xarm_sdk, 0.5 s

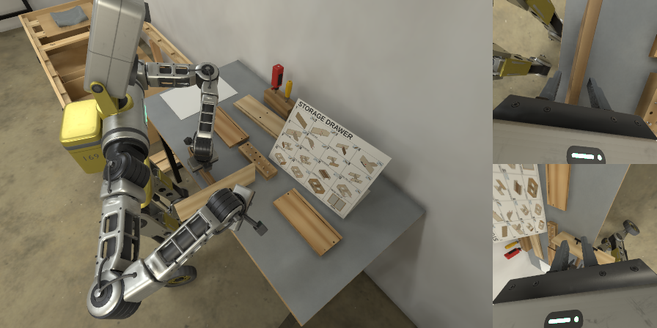R 340 -351 285, 33 35 -88, -61 -63 -48, 24. L 250 -19 71, -8 27 -96, 96 29 0, 50. Base. Camera 239 -709 1001, 17 57 -80, 96 -28 0
right.set_servo_cartesian([340.2, -351.4, 285.0, -151.5, 0.1, -43.7])
right.set_gripper_position(184)
left.set_servo_cartesian([249.7, -19.1, 71.5, 179.9, -16.3, 106.9])
left.set_gripper_position(388)
base.move(0.0, 0.0, 0.0)

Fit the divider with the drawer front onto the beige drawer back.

left.set_servo_cartesian([247.6, -9.2, 47.7, 179.9, -16.3, 106.9])
left.set_gripper_position(0)
base.move(-0.1, 0.0, 0.0)
